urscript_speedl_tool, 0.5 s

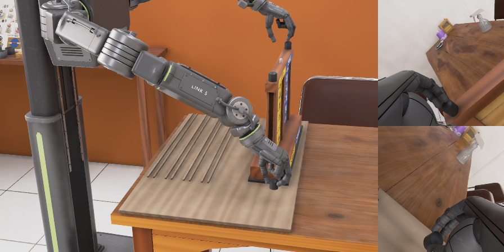R 188 627 1171, 0 100 -1, 96 0 -28, 15, tips 13 25 104, 20 52 106, 5 52 105, -8 35 47, -18 35 43. L 274 386 1654, 16 99 -5, -94 17 28, 32, tips 13 -17 105, 20 -62 105, 6 -61 105, -9 -34 54, -18 -32 49. Base. Camera 1479, -1 38 93, 100 3 0

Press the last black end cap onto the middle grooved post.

speedl(in_tool([0.000, -0.002, -0.001, 0.00, 0.00, 0.00]), a=5) # right
rq_move(254) # right
set_thumb([0.000, 0.000, 0.000]) # right
set_index([0.000, 0.000, 0.000]) # right
set_middle([0.000, 0.000, 0.000]) # right
set_ring([0.000, 0.000, 0.000]) # right
set_little([0.000, 0.000, 0.000]) # right
speedl(in_tool([0.000, 0.007, 0.026, 0.01, 0.01, 0.00]), a=5) # left
rq_move(152) # left
set_thumb([0.000, 0.000, 0.000]) # left
set_index([0.000, 0.000, 0.000]) # left
set_middle([0.000, 0.000, 0.000]) # left
set_ring([0.000, 0.000, 0.002]) # left
set_little([0.000, 0.000, 0.000]) # left
set_base([0.000, 0.000, 0.000])
